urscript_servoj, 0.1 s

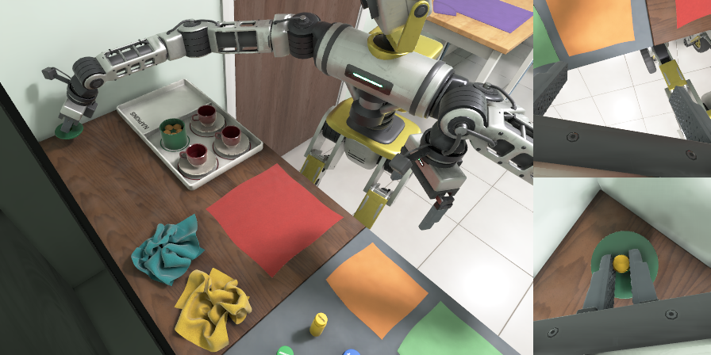R joints 72 61 -68 51 56 -63 45, 558 -641 66, 36 -43 -83, -77 -64 0, 17. L joints 102 60 -71 129 114 -108 34, 303 218 222, 0 0 -100, -63 -78 0, 110. Torso joints 319. Base. Camera 813 236 750, -53 -38 -76, -63 78 5
servoj([1.2500, 1.0621, -1.1890, 0.8861, 0.9804, -1.0960, 0.7811]) # right
rq_move(217) # right
servoj([1.7825, 1.0548, -1.2448, 2.2497, 1.9903, -1.8923, 0.6009]) # left
rq_move(0) # left
set_torso([0.319])
set_base([0.000, 0.000, 0.0000])

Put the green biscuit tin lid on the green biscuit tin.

servoj([1.2464, 1.1395, -1.1815, 1.0589, 0.9684, -1.1691, 0.8610]) # right
rq_move(228) # right
